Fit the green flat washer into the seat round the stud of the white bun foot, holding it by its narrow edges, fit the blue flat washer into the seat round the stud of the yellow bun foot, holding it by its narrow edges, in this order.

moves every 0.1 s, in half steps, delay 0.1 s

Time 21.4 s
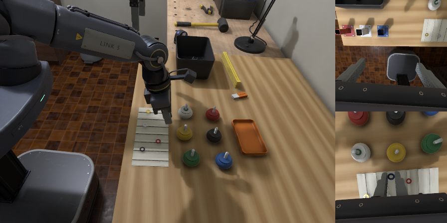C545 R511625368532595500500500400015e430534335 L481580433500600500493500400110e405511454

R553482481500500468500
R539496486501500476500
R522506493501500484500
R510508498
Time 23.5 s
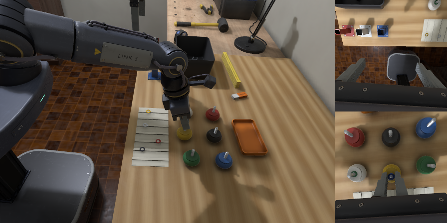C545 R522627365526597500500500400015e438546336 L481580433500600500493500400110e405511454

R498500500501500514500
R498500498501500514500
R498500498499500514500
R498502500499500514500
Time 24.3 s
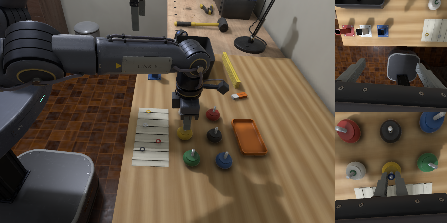C545 R521629365504600500500500400015e444563343 L481580433500600500493500400110e405511454

hold
hold
hold
hold
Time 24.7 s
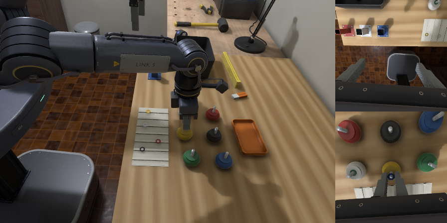C545 R521628365509600500500500400015e442557341 L480580433500600500493500400110e405511454

hold
hold
R498500498500500502500
R498502498500500504500
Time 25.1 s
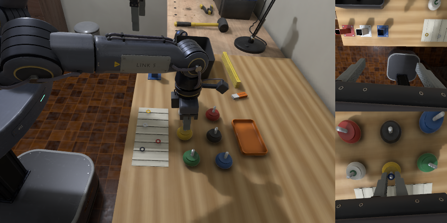C545 R522628365509600500500500400015e443557341 L481580433500600500493500400110e405511454

R498502500500500506500
R496504500500500506500
R498506500500500508500
R498510498500500510500
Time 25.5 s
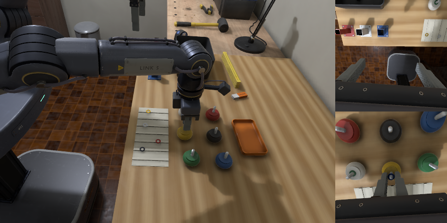C545 R522629365504600500500500400015e444563343 L481580433500600500493500400110e405511454

R496512498500500508500
R496510498
R496508498
R496508498
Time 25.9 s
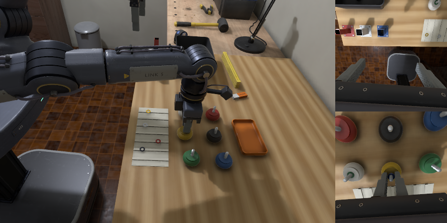C545 R522632365500600501500501400015e446569345 L481580433500600500493500400110e405511454

R496508498
R498506498
hold
R496500500
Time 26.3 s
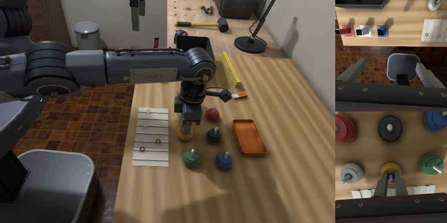C545 R522633365500600501500501400015e446570345 L481580433500600500493500400110e405511454

hold
hold
R496500500500500500510
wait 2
R496500498
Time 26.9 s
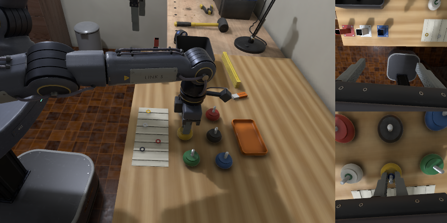C545 R522633365500600500500500400021e446570346 L481580433500600500493500400110e405511454

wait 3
R496500498
hold
hold
R496488498
R496474498
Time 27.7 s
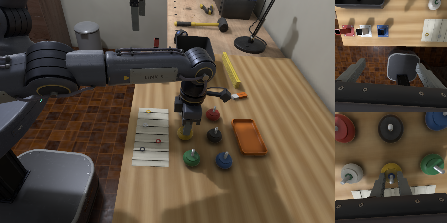C545 R522633365500600500500500400025e446569345 L481580433500600500493500400110e405511454

R498458498
R496448498
R488442495
R479438489
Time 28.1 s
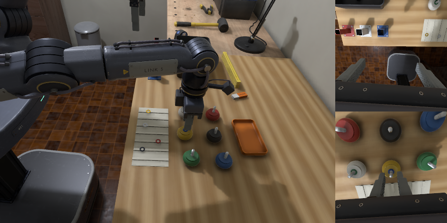C545 R522624365500600500500500400025e445565346 L481580433500600500493500400110e405511454

R467440480
R453444472
R442450467
R438458465
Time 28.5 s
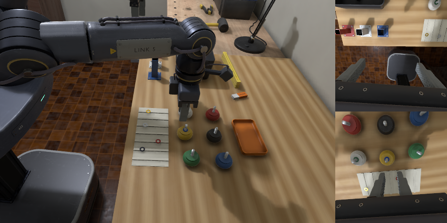C545 R514612360500600500500500400025e437545336 L481580433500600500493500400110e405511454

R452472470
R477488487
hold
hold
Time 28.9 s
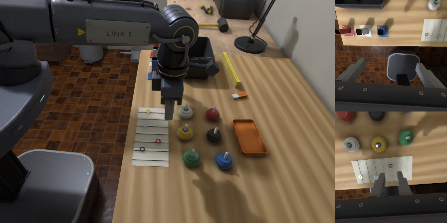C545 R506607356500600500500500400025e432538331 L481580433500600500493500400110e405511454

hold
hold
hold
hold
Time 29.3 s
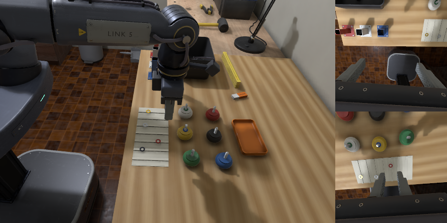C545 R506607356500600500500500400025e433538331 L481580433500600500493500400110e405511454

hold
hold
hold
hold
